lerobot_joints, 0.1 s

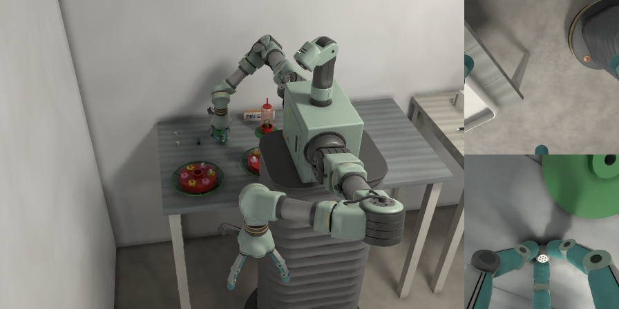R joints 40 91 -84 99 -112 55 -2, 265 -573 16, 0 0 -100, -100 2 0, 12, tips 0 -12 147, 12 8 147, -13 8 147. L joints 5 110 0 128 -101 98 -84, 303 421 317, 0 0 -100, 0 -100 0, 142, tips 0 82 147, 71 -41 147, -71 -41 147. Torso joints 486. Base. Camera 474 1263 1352, -11 -79 -61, -99 15 -2
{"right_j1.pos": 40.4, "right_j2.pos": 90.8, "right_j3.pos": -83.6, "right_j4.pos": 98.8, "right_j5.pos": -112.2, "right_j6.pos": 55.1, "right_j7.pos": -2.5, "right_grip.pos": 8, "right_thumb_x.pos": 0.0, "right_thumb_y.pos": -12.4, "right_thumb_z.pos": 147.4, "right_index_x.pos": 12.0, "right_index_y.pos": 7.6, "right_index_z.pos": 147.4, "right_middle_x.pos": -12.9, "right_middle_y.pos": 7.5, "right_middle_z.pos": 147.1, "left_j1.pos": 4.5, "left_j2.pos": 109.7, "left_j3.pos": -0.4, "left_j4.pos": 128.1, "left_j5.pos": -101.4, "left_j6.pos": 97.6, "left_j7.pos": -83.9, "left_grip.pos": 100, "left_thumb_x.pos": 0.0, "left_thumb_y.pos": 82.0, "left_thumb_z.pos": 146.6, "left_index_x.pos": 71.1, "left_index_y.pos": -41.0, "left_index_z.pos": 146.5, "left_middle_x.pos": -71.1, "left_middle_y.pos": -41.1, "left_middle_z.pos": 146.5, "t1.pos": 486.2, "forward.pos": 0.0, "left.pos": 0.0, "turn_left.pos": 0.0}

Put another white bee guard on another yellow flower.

{"right_j1.pos": 40.4, "right_j2.pos": 90.7, "right_j3.pos": -83.6, "right_j4.pos": 98.8, "right_j5.pos": -112.2, "right_j6.pos": 55.1, "right_j7.pos": -2.5, "right_grip.pos": 0, "right_thumb_x.pos": 0.0, "right_thumb_y.pos": -6.9, "right_thumb_z.pos": 143.7, "right_index_x.pos": 4.6, "right_index_y.pos": 2.6, "right_index_z.pos": 142.7, "right_middle_x.pos": -5.4, "right_middle_y.pos": 3.0, "right_middle_z.pos": 142.5, "left_j1.pos": 4.5, "left_j2.pos": 109.7, "left_j3.pos": -0.3, "left_j4.pos": 128.1, "left_j5.pos": -101.4, "left_j6.pos": 97.6, "left_j7.pos": -83.8, "left_grip.pos": 100, "left_thumb_x.pos": 0.0, "left_thumb_y.pos": 82.0, "left_thumb_z.pos": 146.6, "left_index_x.pos": 71.1, "left_index_y.pos": -41.0, "left_index_z.pos": 146.5, "left_middle_x.pos": -71.1, "left_middle_y.pos": -41.1, "left_middle_z.pos": 146.5, "t1.pos": 486.2, "forward.pos": 0.1, "left.pos": 0.0, "turn_left.pos": 0.0}
